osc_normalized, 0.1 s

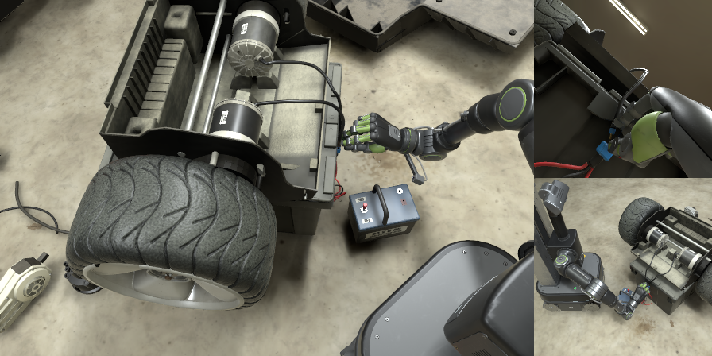R 528 -139 251, 63 70 -33, 22 25 94, 16, tips 16 33 113, 25 66 113, 6 64 114, -12 46 64, -26 44 58. Camera 172 295 1119, 42 -23 -88, -63 -77 -10

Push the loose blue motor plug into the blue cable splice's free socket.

[0.000, 0.000, 0.000, 0.000, 0.000, 0.000, 0.50, 0.000, 0.000, 0.000, 0.000, 0.000, 0.000, 0.005, 0.010, -0.003, 0.000, 0.000, 0.000, 0.000, 0.000, 0.000]
